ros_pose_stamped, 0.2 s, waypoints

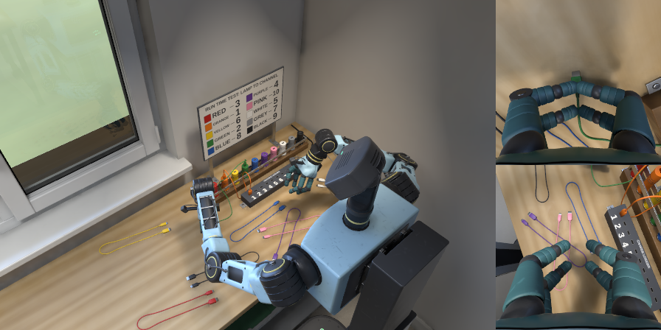R 410 -144 165, 16 47 -87, 94 -33 0, 21, tips 18 -19 131, 19 19 131, -19 18 131, -19 -19 131. L 565 145 19, 0 1 -100, 83 -56 0, 0, tips 19 4 111, 19 -7 111, -19 -8 109, -19 7 109. Base. Camera -286 624 1294, 56 -44 -70, -64 -77 -2
right_pose: {position: {x: 0.4100, y: -0.1438, z: 0.1651}, orientation: {x: -0.788, y: -0.558, z: -0.211, w: 0.151}}
right_gripper: {position: 0.0211}
right_thumb: {thumb_x: 0.0183, thumb_y: -0.0188, thumb_z: 0.1308}
right_index: {index_x: 0.0186, index_y: 0.0185, index_z: 0.1313}
right_middle: {middle_x: -0.0186, middle_y: 0.0184, middle_z: 0.1310}
right_ring: {ring_x: -0.0186, ring_y: -0.0185, ring_z: 0.1314}
left_pose: {position: {x: 0.5653, y: 0.1450, z: 0.0186}, orientation: {x: -0.884, y: -0.468, z: -0.002, w: 0.002}}
left_gripper: {position: 0.0000}
left_thumb: {thumb_x: 0.0186, thumb_y: 0.0039, thumb_z: 0.1108}
left_index: {index_x: 0.0186, index_y: -0.0072, index_z: 0.1112}
left_middle: {middle_x: -0.0186, middle_y: -0.0076, middle_z: 0.1089}
left_ring: {ring_x: -0.0186, ring_y: 0.0075, ring_z: 0.1089}
base: {forward: 0.0000, left: 0.0000, turn_left: 0.000}

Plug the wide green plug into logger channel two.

right_gripper: {position: 0.0213}
right_thumb: {thumb_x: 0.0184, thumb_y: -0.0189, thumb_z: 0.1317}
right_index: {index_x: 0.0186, index_y: 0.0181, index_z: 0.1312}
right_middle: {middle_x: -0.0186, middle_y: 0.0190, middle_z: 0.1310}
left_pose: {position: {x: 0.5652, y: 0.1450, z: 0.0186}, orientation: {x: -0.884, y: -0.468, z: -0.002, w: 0.002}}
left_thumb: {thumb_x: 0.0186, thumb_y: -0.0009, thumb_z: 0.1075}
left_index: {index_x: 0.0186, index_y: -0.0003, index_z: 0.1062}
left_middle: {middle_x: -0.0186, middle_y: -0.0038, middle_z: 0.1064}
left_ring: {ring_x: -0.0186, ring_y: 0.0035, ring_z: 0.1063}
base: {forward: 0.0001, left: 0.0001, turn_left: 0.000}
